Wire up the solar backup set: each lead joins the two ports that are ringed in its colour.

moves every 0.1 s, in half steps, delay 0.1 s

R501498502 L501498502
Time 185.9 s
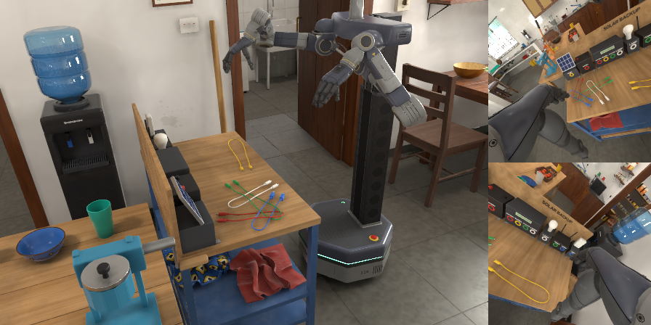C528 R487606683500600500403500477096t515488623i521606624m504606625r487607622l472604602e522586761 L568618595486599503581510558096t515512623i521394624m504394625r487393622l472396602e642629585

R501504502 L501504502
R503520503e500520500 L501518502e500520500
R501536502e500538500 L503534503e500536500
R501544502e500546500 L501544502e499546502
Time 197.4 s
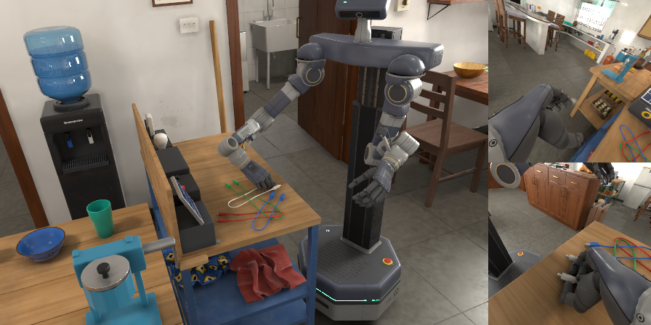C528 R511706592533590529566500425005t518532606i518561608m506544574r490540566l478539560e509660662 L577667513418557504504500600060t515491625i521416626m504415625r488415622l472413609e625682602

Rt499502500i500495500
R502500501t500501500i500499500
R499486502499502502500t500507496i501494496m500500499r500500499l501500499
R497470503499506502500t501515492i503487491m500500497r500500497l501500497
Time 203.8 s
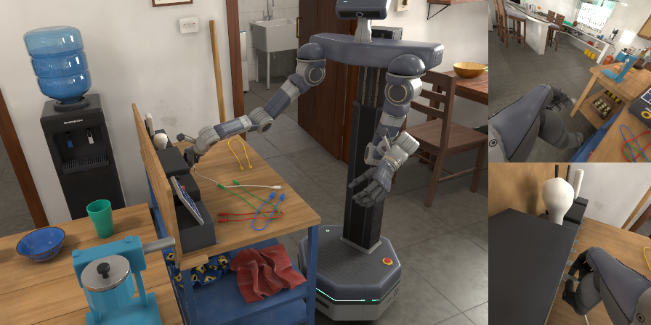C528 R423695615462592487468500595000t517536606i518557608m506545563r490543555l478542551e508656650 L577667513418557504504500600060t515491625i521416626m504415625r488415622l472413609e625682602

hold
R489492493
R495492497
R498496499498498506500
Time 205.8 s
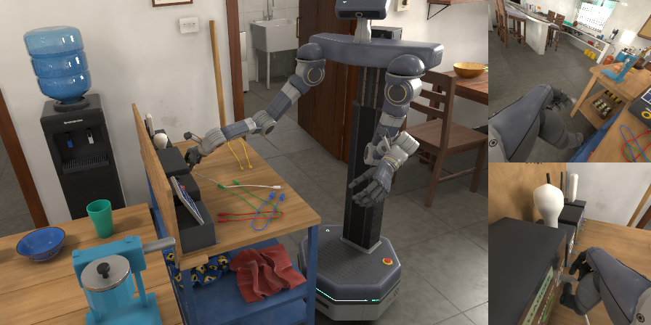C528 R424694616451586483467500594011t517528607i517564608m506544565r490542557l478541552e511661655 L577667513418557504504500600060t515491625i521416626m504415625r488415622l472413609e625682602

R527450507t500501499m500500506r500499503l501499502
R544444512498494499500m500501504l500500502
R554456506493476502500r500500502l500500502
R561478495490460506500l500500503e549546556
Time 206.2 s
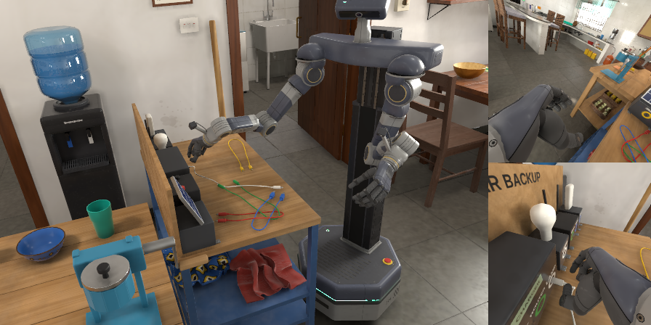C528 R431683617452585480463501593012t517528606i518566608m506543573r490541562l478540556e513663658 L577667513418557504504500600060t515491625i521416626m504415625r488415622l472413609e625682602

R561492487487452509500m500500501l500500502
R558498482487448509500r500500502l501500502
R555500481487448509500r500500502
R553502481487448509500
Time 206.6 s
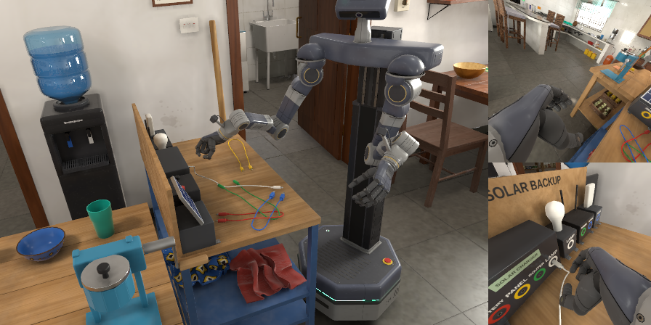C528 R444681613459580456432505573012t517528606i518566608m506544574r490541564l478540559e526674669 L577667513418557504504500600060t515491625i521416626m504415625r488415622l472413609e625682602

R553500481488446507500
R553500481486446507500e578522516
R553500481485448509500e574518509
R551500480487448509500
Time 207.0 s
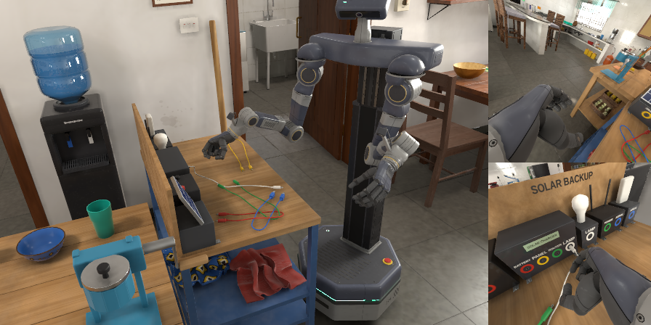C528 R456682608477572434408507539012t517528606i518566608m506544574r490541565l479540560e545681674 L577667513418557504504500600060t515491625i521416626m504415625r488415622l472413609e625682602

R551502480489448510500
R551502478489446510500
R552502476494446509500
R552504476499446510500
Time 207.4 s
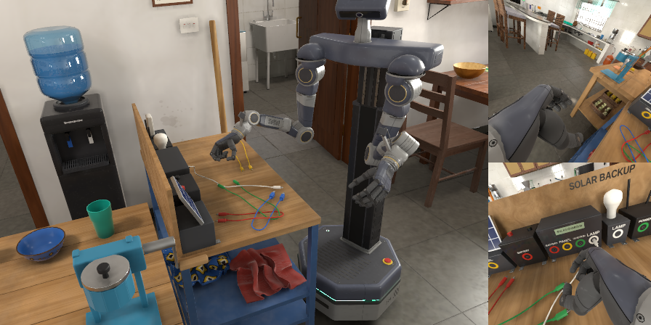C528 R468682603501565424400501500012t517528606i518566608m506544574r490541565l479540560e557683673 L577667513418557504504500600060t515491625i521416626m504415625r488415622l472413609e625682602

R552506476503446511500
R552508474508446510500
R552508474512446511500e461490529
R552510474513448514500e455486531
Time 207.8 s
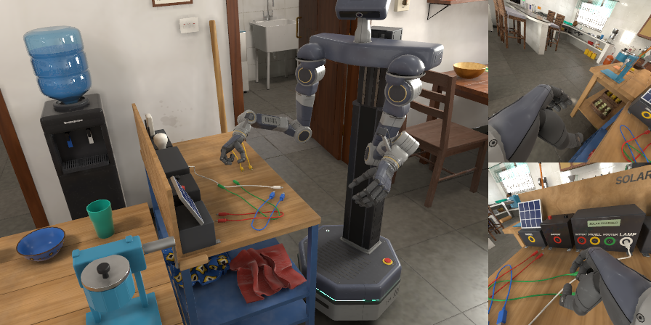C528 R480683597525569432408494460012t517528606i518566608m506544574r490541565l479540560e555683676 L577667513418557504504500600060t515491625i521416626m504415625r488415622l472413609e625682602

R552510474513450514500
R553510472513448512500
R553508472515448512500
R553508472513450514500
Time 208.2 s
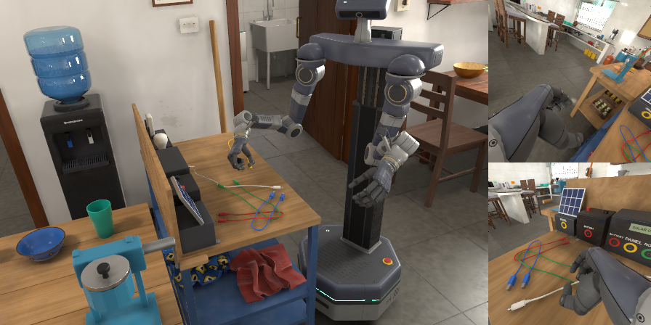C528 R492686592541578453432492427012t517528606i518566608m506544574r490541565l479540560e544679681 L577667513418557504504500600060t515491625i521416626m504415625r488415622l472413609e625682602

R553510472513450514500
R553510472513452512500
R550512476512456511500
R547518479510462511500e459480489
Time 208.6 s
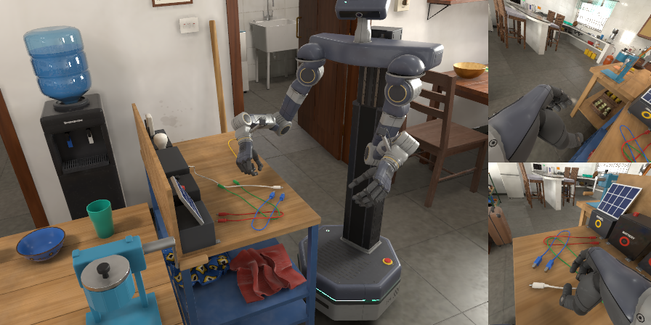C528 R504689587546586479464496407012t517528606i518566608m506544574r490541565l479540560e531674682 L577667513418557504504500600060t515491625i521416626m504415625r488415622l472413609e625682602

R544528483508470508500
R537534487505476505500
R527534491503486503500
R520530495501494502500
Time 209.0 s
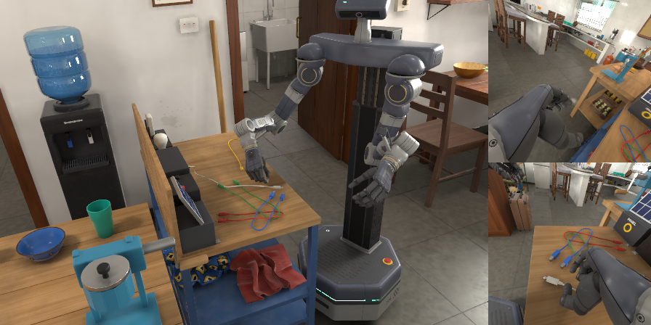C528 R512696584544590494486500401012t517528606i518566608m506544574r490541565l479540560e526672679 L577667513418557504504500600060t515491625i521416626m504415625r488415622l472413609e625682602

R511518499
hold
hold
hold
hold
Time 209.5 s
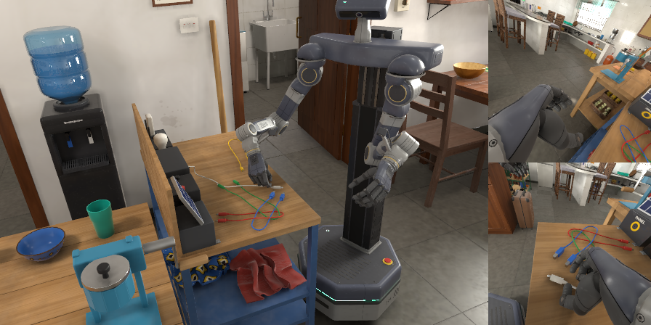C528 R514699583543590495487500401012t517528606i518566608m506544574r490541565l479540560e527673678 L577667513418557504504500600060t515491625i521416626m504415625r488415622l472413609e625682602

R515508500
R527516499500498500500
R529516499
R523516498
R513516499
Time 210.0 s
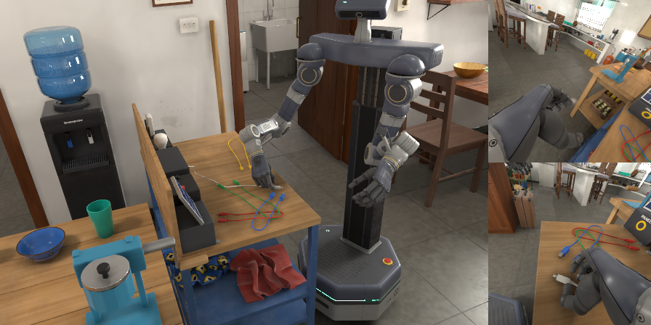C528 R518702583543590495488500401012t517528606i518566608m506544574r490541565l479540560e531675678 L577667513418557504504500600060t515491625i521416626m504415625r488415622l472413609e625682602

R506516502
R502514501
R500510500
R502504501i499500500
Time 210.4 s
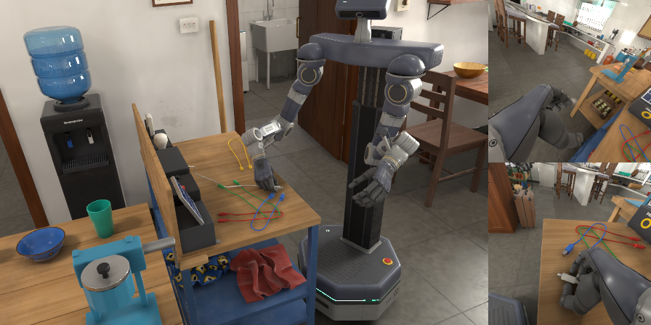C528 R519705583543590495488500401012t517528606i518566608m506544574r490541565l479540560e533676678 L577667513418557504504500600060t515491625i521416626m504415625r488415622l472413609e625682602

hold
hold
hold
Rt499500501
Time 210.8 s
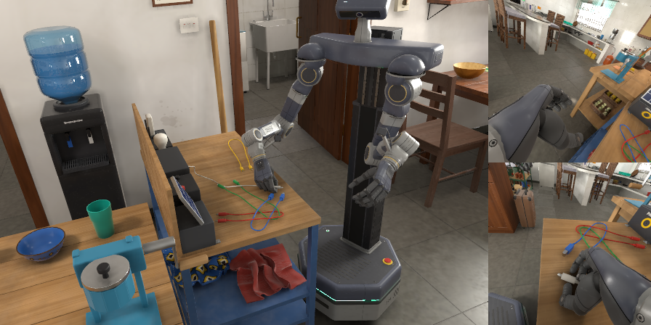C528 R520706583543590495488500401011t518528606i517566607m506544574r490541565l479540560e534676678 L577667513418557504504500600060t515491625i521416626m504415625r488415622l472413609e625682602

Rt500503501i500497501
Rt500505501i501496501
R501502502i501495500
R501502502i501495500
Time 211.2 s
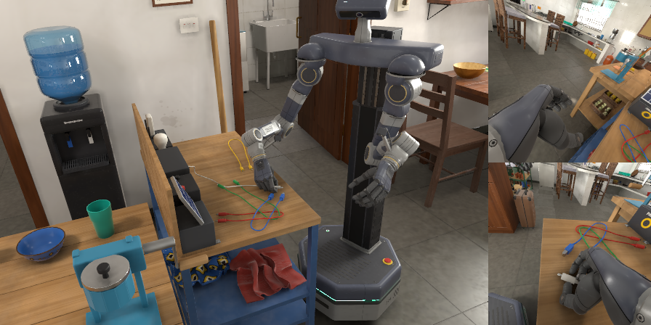C528 R519705583543590495488500401007t518531606i518563608m506544574r490541565l479540560e533676678 L577667513418557504504500600060t515491625i521416626m504415625r488415622l472413609e625682602

Rt499502500i500495500
Ri500495500
Rt499502500i500495500
Rt500501499i501497499
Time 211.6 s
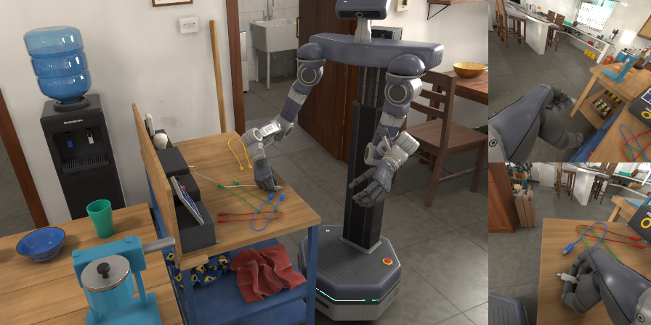C528 R520705583543590495488500401003t518533607i518558608m506544574r490541565l479540560e534676678 L577667513418557504504500600060t515491625i521416626m504415625r488415622l472413609e625682602

R500500500t501510494i502491494m500500498r500500498l500500498
R499488502500502500500t502517490i504485489m500500497r500500497
R497472505500504500500t502518489i503484489m500500497l501500497
R486458515500514500500t501514493i503487493m500500497r500500497e496496514
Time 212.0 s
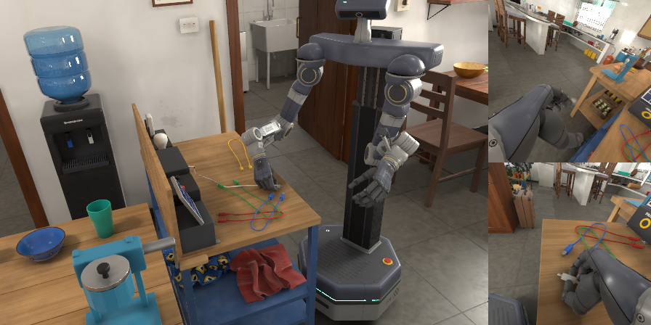C528 R519704583543590494487500401001t518534605i519556607m507544572r490541563l479540558e533676678 L577667513418557504504500600060t515491625i521416626m504415625r488415622l472413609e625682602

R471450523500526500500t501510496i502490496m500500497r500500497l501501498
R458454534500538500500t501508496i502491496m500500497l500500498
R448462540500548500500m500500497r500500497l500500498
R443468543500554500500t501510495i501490494m500500497l500500498
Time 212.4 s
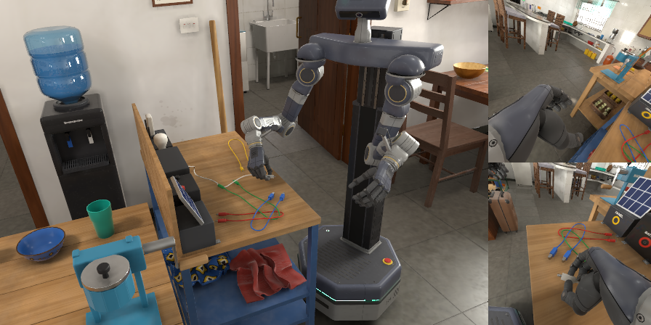C528 R511694588541590485464500407001t518534606i520556608m507544568r490541560l479540555e536676681 L577667513418557504504500600060t515491625i521416626m504415625r488415622l472413609e625682602

R441472544502554501500t501512494i501488493m500500497r500501497l500501498
R443474545502554501500t501514492i502487491m500500497l500501498
R443474545502554501500t502516491i503485491m500500497l500501498e527506501
R443474545501554502500t502519489i501482488m500501498r499501498e516504500
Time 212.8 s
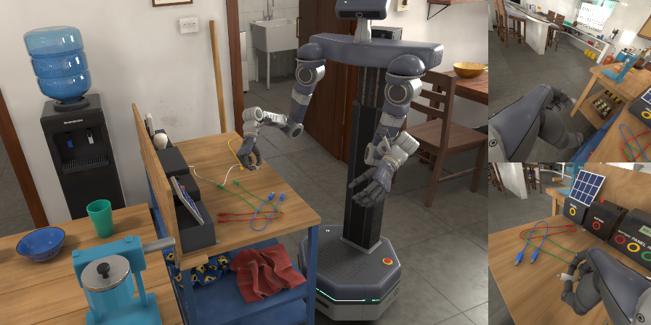C528 R498688597531590470429501429000t518535606i521556607m507544565r490541557l479541553e545679682 L577667513418557504504500600060t515491625i521416626m504415625r488415622l472413609e625682602

R441474544501554502500l500501499e509504498
R443474543500554500500m500501499r500501499l500501499e501502498
R443476543500554500500t503517490i503484490r500501499
R443480543501554502500t502517490
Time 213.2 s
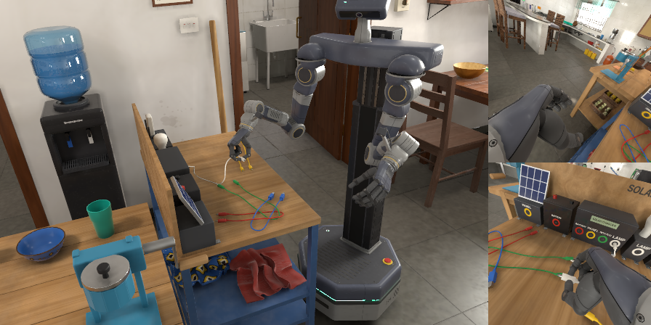C528 R484682607516590460407500464001t517535606i519556607m507545563r490542556l478542551e548680682 L577667513418557504504500600060t515491625i521416626m504415625r488415622l472413609e625682602

R443486543502554501500t502513493i502488493r500501499
R444494541500554500500
R442502541500554500500t501510495i502490495
R444508541502554501500t501512494i502488494e475492500
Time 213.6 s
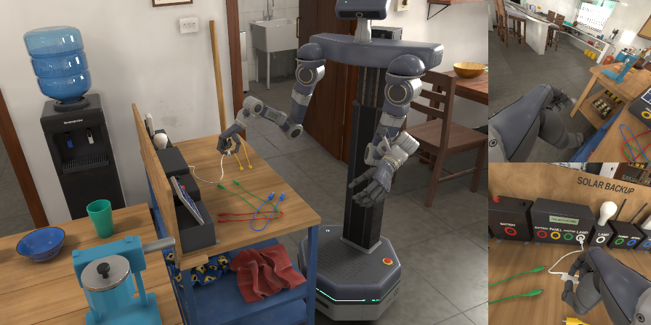C528 R470680616498590457400500505001t517534606i519556608m507545562r490543555l478542551e545680681 L577667513418557504504500600060t515491625i521416626m504415625r488415622l472413609e625682602

R444510541502556501500t501510495i502490495e469490500
R442512541502556501500e464488495
R442514541500554500500e461486492
R442512539500554500500e455484490
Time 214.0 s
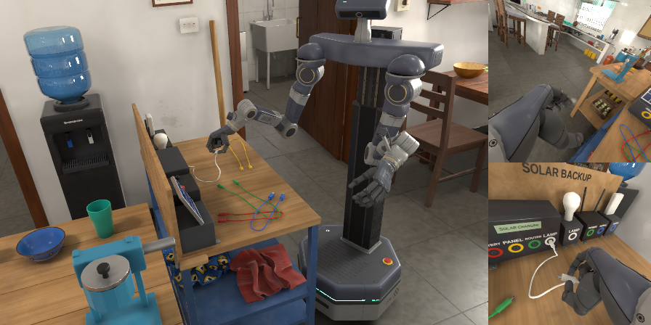C528 R456683625481591463411500546001t517534606i519556608m507545562r490543555l478542551e538678680 L577667513418557504504500600060t515491625i521416626m504415625r488415622l472413609e625682602

R444512539502556501500e450480487
R444512539502554501500t502513493i502488493r500500501e448478484
R443512537500552500500t502510494i502490494e447476480
R446514533500548500500e450474477
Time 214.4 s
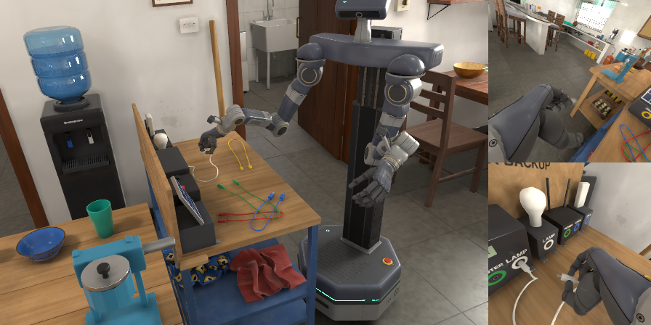C528 R442686634468591474437500578001t517534606i519556608m507545562r490543556l478542551e528673677 L577667513418557504504500600060t515491625i521416626m504415625r488415622l472413609e625682602

R449514528500544500500t502511494i501489493e453472475
R451518520502536501500i498491494e457472476
R451524512502526501500e461472475
R460524504500516500500i498490494
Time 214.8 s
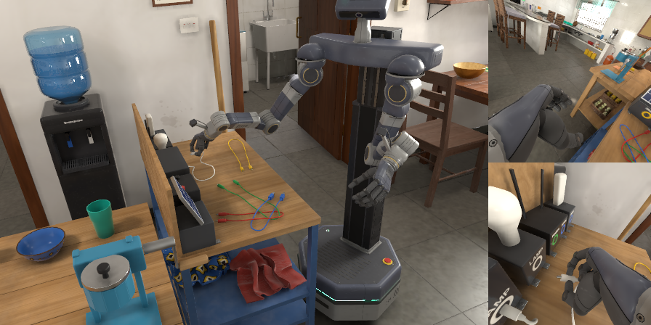C528 R430691640462591485464500593001t517534606i520556608m507545562r490543556l478542551e517667672 L577667513418557504504500600060t515491625i521416626m504415625r488415622l472413609e625682602

R472520497499508502500t503514493i503487493
R486510496499504502500i503488493r499500499
Rt502510495i502490495
hold
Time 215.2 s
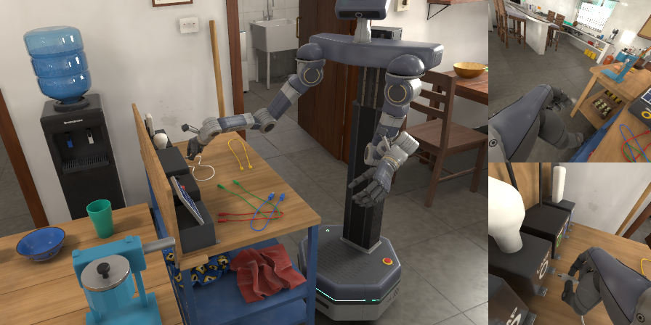C528 R424695640461591488470500595001t517534606i519556608m507545562r490543556l478542551e513664668 L577667513418557504504500600060t515491625i521416626m504415625r488415622l472413609e625682602

hold
hold
R485500496500496500500
R469500492500492500500t501512494i502489493
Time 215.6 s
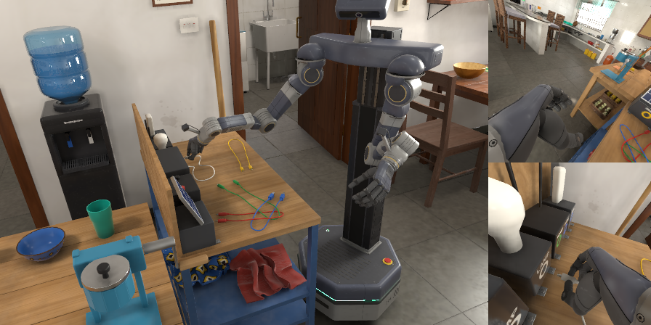C528 R424695640461591487469500595001t518534606i519556608m507545562r489543555l478542551e513664668 L577667513418557504504500600060t515491625i521416626m504415625r488415622l472413609e625682602

R471498492500494500500
R483498495i501488493
R491498496
R495498497t504512493
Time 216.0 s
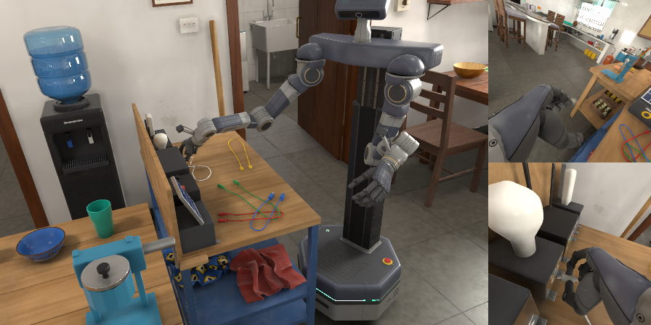C528 R418695638462591486466500594001t516535606i523555608m507545562r489543555l478542551e510661666 L577667513418557504504500600060t515491625i521416626m504415625r488415622l472413609e625682602

R494496498
R496498499
R495496497t504514492i499488492
R491494494t504516490i499486490
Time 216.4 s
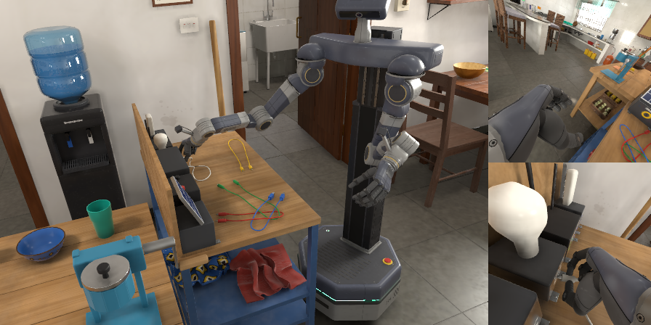C528 R417695638462591486466500594001t516534606i522555608m507545562r489543555l478542551e509660665 L577667513418557504504500600060t515491625i521416626m504415625r488415622l472413609e625682602

R489494493t506519489i501483489
R489494493t507521487i504481487
R488494491t508523486i504479485
R486494490t509525484i506478483
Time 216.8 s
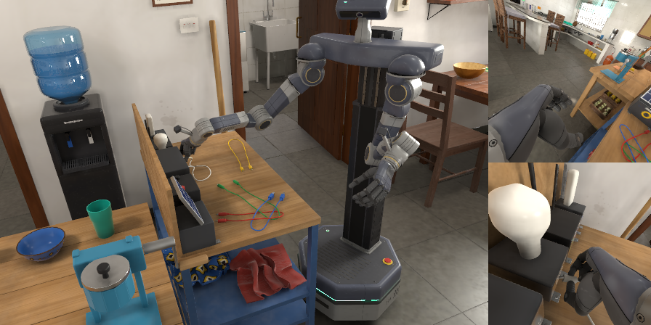C528 R416695637462592487466500594000t513535606i519556608m507545562r489543555l478542551e508659664 L577667513418557504504500600060t515491625i521416626m504415625r488415622l472413609e625682602

R484492490
R483490487t510524484
R483490485t509523485
R484490483
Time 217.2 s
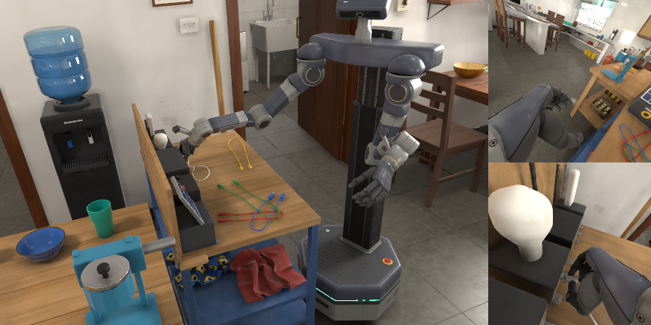C528 R415695637462592486466500594000t510537605i519555608m507545562r489543555l478542551e507658664 L577667513418557504504500600060t515491625i521416626m504415625r488415622l472413609e625682602

R487494488
hold
R501496498t516522487i505479484
R506496502
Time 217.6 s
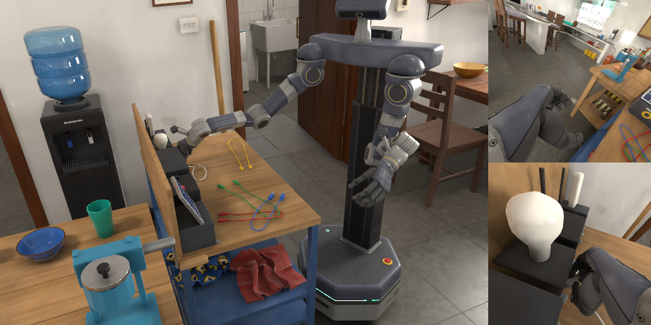C528 R413694635462591486466500594000t504539603i519552607m507545562r489543555l478542551e506656662 L577667513418557504504500600060t515491625i521416626m504415625r488415622l472413609e625682602

R509500506499500504500t516523486i505479483
R512502509498500508500t517523487i505480484
R511502507495500513500t516519490i504483487m500501499r500501499l500500499
R507500504493500517500t516515493i503486490m500501498
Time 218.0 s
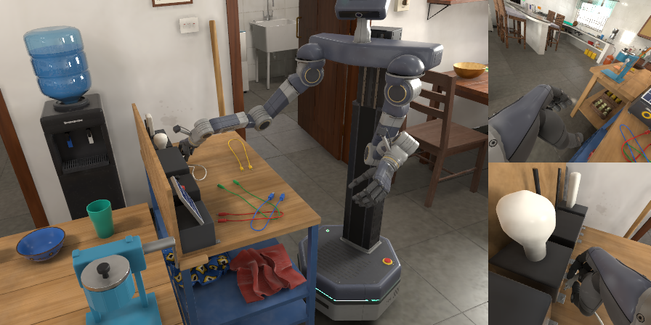C528 R414694636458589485466500594000t503539604i520551608m507545562r489543555l478542551e508659664 L577667513418557504504500600060t515491625i521416626m504415625r488415622l472413609e625682602

R506500502496500514500t515513495i502489492m500500499
R502498501
Rm500499501r500500501l501500501
R502498501
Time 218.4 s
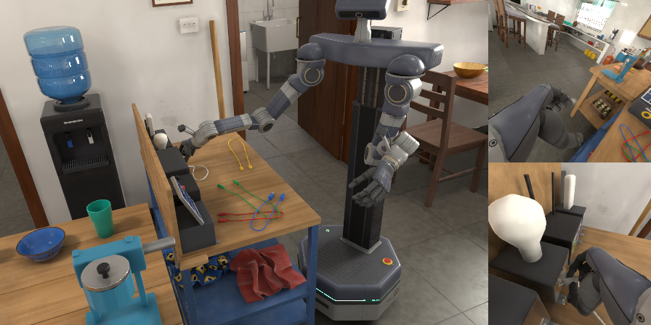C528 R414694637451586482466500594000t508536606i519553609m507545561r490544555l478542550e511662666 L577667513418557504504500600060t515491625i521416626m504415625r488415622l472413609e625682602

Rt511517492i503485489m500500501
R513498505502500494500t510516492i502486490
R532498512504500486500e501502511
R540500515506500485500t509516492e505504514
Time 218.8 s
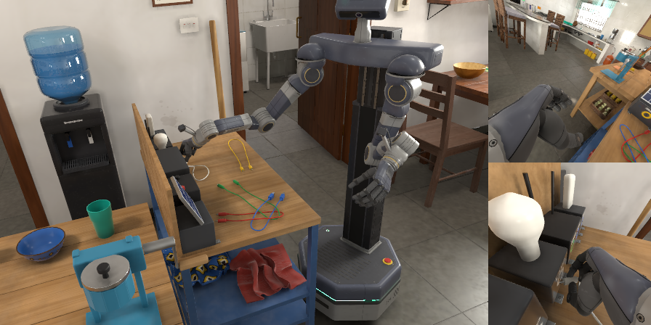C528 R416694637454587483466500594000t509535607i519554610m507545562r490544556l478542551e511662667 L577667513418557504504500600060t515491625i521416626m504415625r488415622l472413609e625682602

R535500515505500487500t508516492
R525500509503500490500
R512498503
Rt507516492
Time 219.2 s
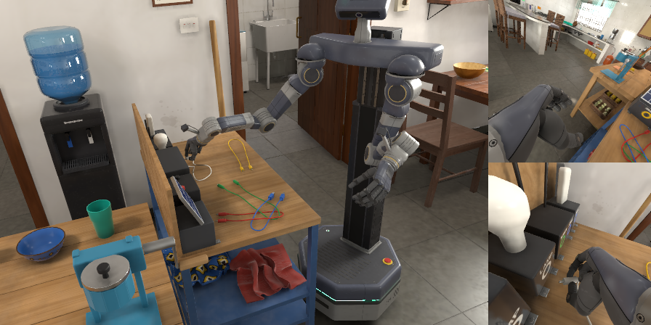C528 R423695640462591486465500594000t509535607i520554610m507545562r490544556l478542551e513664669 L577667513418557504504500600060t515491625i521416626m504415625r488415622l472413609e625682602

hold
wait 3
R502496501
hold
hold
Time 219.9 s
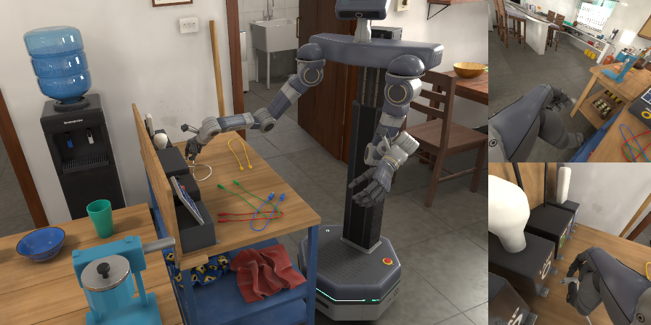C528 R423695640462591486465500594000t509535607i520554610m507545562r490544556l478542551e513664669 L577667513418557504504500600060t515491625i521416626m504415625r488415622l472413609e625682602

R504500501
R519508505499500502500t506515493
R535516509499498504500i502486491
R531528508499498504500t506514493i502487491
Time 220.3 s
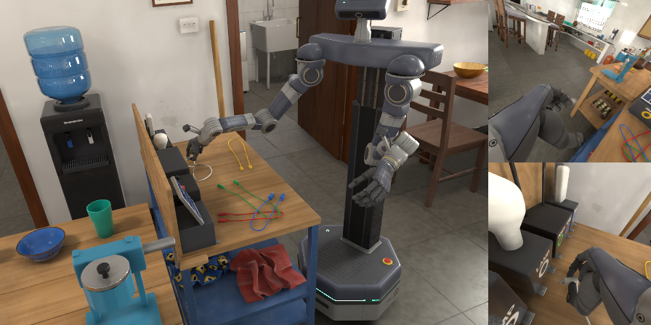C528 R425696641461591486465500594000t509535607i520553610m507545562r490544556l478542551e514665670 L577667513418557504504500600060t515491625i521416626m504415625r488415622l472413609e625682602

R520534503499498504500
R510532501t506514494
R504526501
R504518501
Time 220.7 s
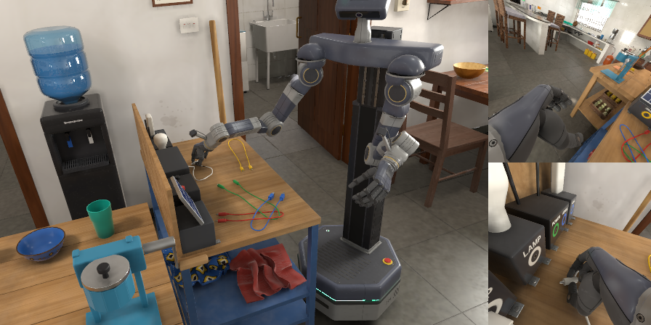C528 R429703641459590484464500593000t508535607i519554610m507545562r490544556l478542551e521670672 L577667513418557504504500600060t515491625i521416626m504415625r488415622l472413609e625682602

R504510501
R504508501t506515493i503486490
Rt504512495i502488493
R503508503t502504499i501496498
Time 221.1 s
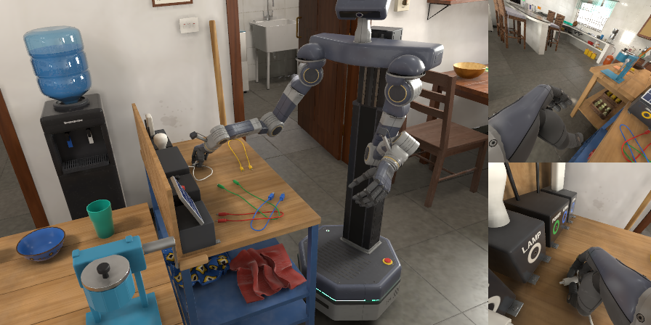C528 R429704641459590484464500593000t508535606i519553609m507545562r490544556l478542551e521670671 L577667513418557504504500600060t515491625i521416626m504415625r488415622l472413609e625682602

R503510503t500499500i500501500
Rt500497500i499502500
Rt500496501i499503500
Rt499495501i499503500
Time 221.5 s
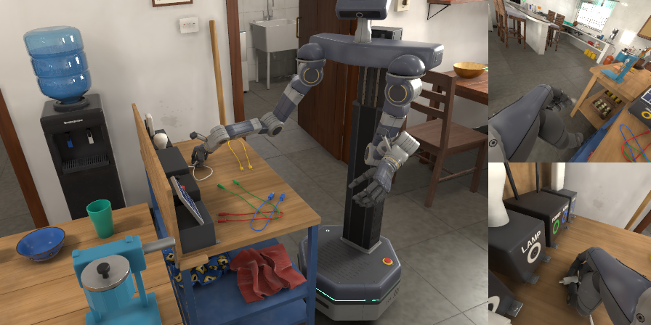C528 R429705641459590484464500593001t509534605i519556610m507545562r490544556l478542551e521670671 L577667513418557504504500600060t515491625i521416626m504415625r488415622l472413609e625682602

Rt503488502i498512498m500499505r500498503l500498503
Rt506487503i498513497m500498507r500498504l500499503
R502506499t509487503i499508498m500499508r500499505l501498505
Rt508492502i500501500m500500506r500499503l501499502
